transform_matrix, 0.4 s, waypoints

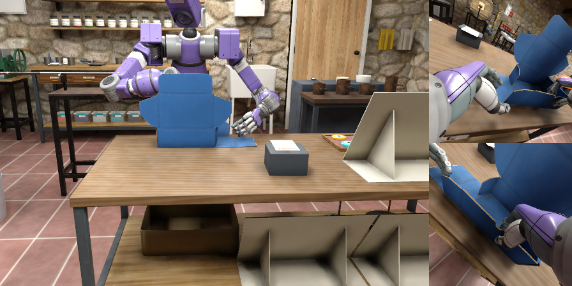R 459 -63 45, -11 1 -99, 98 16 -11, 0, tips 16 39 124, 21 53 126, 4 49 124, -12 45 121. L 478 162 45, 1 -88 -48, -100 -2 0, 50, tips 15 -14 124, 21 -79 125, 4 -79 125, -12 -80 122. Base. Camera 1902 -138 416, -95 14 -29, 14 99 1
right matrix: -0.160 0.981 -0.112 0.459 0.987 0.162 0.009 -0.063 0.027 -0.109 -0.994 0.045; gripper: 0.000; thumb: 0.016 0.039 0.124; index: 0.021 0.053 0.126; middle: 0.004 0.049 0.124; ring: -0.012 0.045 0.121
left matrix: 0.005 -1.000 0.015 0.478 -0.476 -0.015 -0.879 0.162 0.879 -0.003 -0.476 0.045; gripper: 0.050; thumb: 0.015 -0.014 0.124; index: 0.021 -0.079 0.125; middle: 0.004 -0.079 0.125; ring: -0.012 -0.080 0.122
base: 0.000 0.000 0.000

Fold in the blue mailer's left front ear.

right matrix: -0.163 0.979 -0.119 0.458 0.986 0.165 0.004 -0.063 0.024 -0.117 -0.993 0.039; thumb: 0.017 0.067 0.111; index: 0.019 0.033 0.116; middle: 0.005 0.046 0.122; ring: -0.012 0.044 0.120
left matrix: 0.005 -1.000 0.011 0.474 -0.473 -0.012 -0.881 0.129 0.881 -0.001 -0.473 0.044; thumb: 0.015 -0.015 0.125
